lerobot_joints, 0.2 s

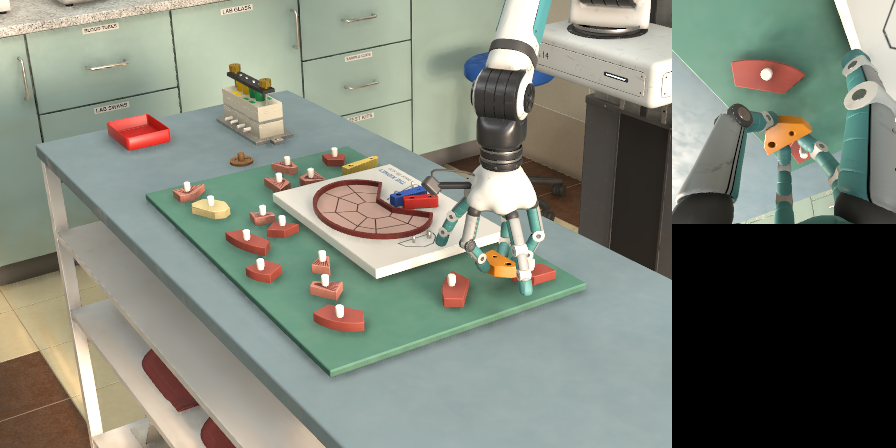R joints -31 46 91 0 43 -149, 562 306 901, 0 0 -100, -100 -1 0, 35, tips 0 -25 146, 95 -31 142, 15 21 146, -15 21 146, -99 -32 140. Torso joints 741. Base. Camera 1436 1347 1586, -45 -79 -42, -86 52 -4
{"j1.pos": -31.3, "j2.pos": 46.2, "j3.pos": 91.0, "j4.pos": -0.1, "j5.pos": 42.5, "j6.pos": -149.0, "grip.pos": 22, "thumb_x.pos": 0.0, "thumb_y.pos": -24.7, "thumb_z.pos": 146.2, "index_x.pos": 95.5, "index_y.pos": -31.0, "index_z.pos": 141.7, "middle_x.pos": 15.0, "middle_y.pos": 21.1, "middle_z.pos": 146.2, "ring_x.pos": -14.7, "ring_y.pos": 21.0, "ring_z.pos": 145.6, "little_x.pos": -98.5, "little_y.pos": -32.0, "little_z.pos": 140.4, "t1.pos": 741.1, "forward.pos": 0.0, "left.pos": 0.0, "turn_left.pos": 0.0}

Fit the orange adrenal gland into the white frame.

{"j1.pos": -30.9, "j2.pos": 44.0, "j3.pos": 91.6, "j4.pos": -0.1, "j5.pos": 44.2, "j6.pos": -142.2, "grip.pos": 13, "thumb_x.pos": 0.0, "thumb_y.pos": -20.2, "thumb_z.pos": 144.1, "index_x.pos": 93.4, "index_y.pos": -30.5, "index_z.pos": 142.8, "middle_x.pos": 13.2, "middle_y.pos": 16.6, "middle_z.pos": 144.4, "ring_x.pos": -13.7, "ring_y.pos": 18.3, "ring_z.pos": 144.5, "little_x.pos": -95.5, "little_y.pos": -31.0, "little_z.pos": 142.2, "t1.pos": 741.1, "forward.pos": 0.0, "left.pos": 0.0, "turn_left.pos": 0.0}
